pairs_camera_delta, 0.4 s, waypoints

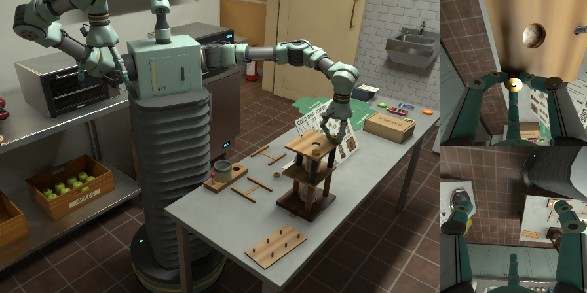R -352 -232 1175, 1 86 51, 92 -20 33, 142, tips 0 -82 147, 71 41 147, -71 41 147. L 441 -37 1433, 0 87 50, -94 -17 30, 24, tips 0 20 146, 17 -10 147, -19 -11 146. Base. Camera 1001, -1 -86 -51

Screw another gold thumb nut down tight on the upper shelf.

R: position x=+0 y=+1 z=-1 rotation rx=+0.0 ry=+0.0 rz=-0.1 | L: position x=+0 y=+1 z=+0 rotation rx=-0.1 ry=-29.7 rz=-17.4 grip=+8 thumb thumb_x=+0 thumb_y=+4 thumb_z=+0 index index_x=+4 index_y=-1 index_z=+0 middle middle_x=-2 middle_y=-1 middle_z=+0 | base forward=+0 left=+0 turn_left=+0.0
